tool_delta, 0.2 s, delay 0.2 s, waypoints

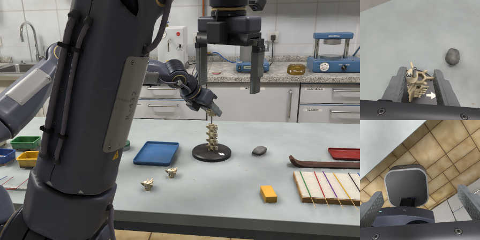R 87 142 640, 0 100 0, 74 0 -68, 110. L 104 343 1109, 55 68 48, 66 0 -75, 39. Camera 506, -1 32 95, 100 3 0

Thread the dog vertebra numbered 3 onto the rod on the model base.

R500501500500500500500 L484500515500500500490
